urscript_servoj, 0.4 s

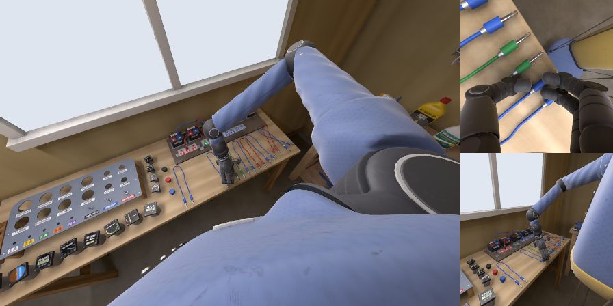R joints 83 32 -124 116 -67 -6 25, 466 -190 7, -29 -12 -95, -81 56 18, 16, tips 0 -20 159, 15 18 160, -15 19 160. Torso joints 906. Base. Head -24 57. Camera 122 -34 859, 50 -22 -84, -40 -92 0
servoj([1.4411, 0.5581, -2.1714, 2.0199, -1.1657, -0.1108, 0.4390])
rq_move(228)
set_thumb([0.000, -0.020, 0.159])
set_index([0.015, 0.018, 0.160])
set_middle([-0.015, 0.019, 0.160])
set_torso([0.906])
set_base([0.000, 0.000, 0.0000])
set_head([-0.4109, 0.9875])

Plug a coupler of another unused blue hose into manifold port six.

servoj([1.4406, 0.5583, -2.1712, 2.0185, -1.1653, -0.1094, 0.4370])
rq_move(240)
set_thumb([0.000, -0.015, 0.159])
set_index([0.015, 0.013, 0.160])
set_middle([-0.015, 0.014, 0.160])
set_base([0.000, 0.000, 0.0002])
set_head([-0.4091, 0.9870])
